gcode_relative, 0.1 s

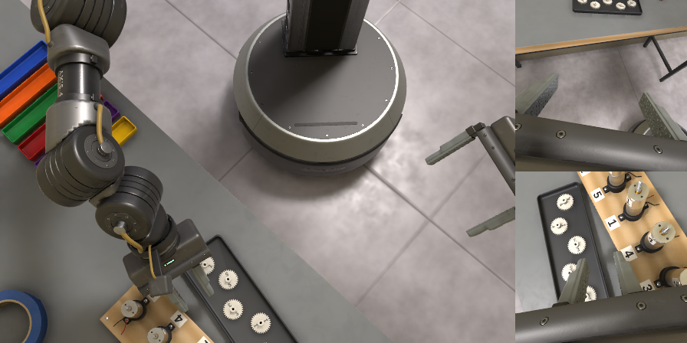R 724 -315 52, 49 30 -82, 50 -86 -1, 35. L 596 79 129, 30 -69 -66, -93 -35 -5, 110. Camera 800 -214 871, -32 0 -95, 3 100 -1

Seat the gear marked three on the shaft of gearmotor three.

T1 G91 G1 X3.2 Y12.0 Z-2.0 A0.3 B-0.8 C4.2 S34.8
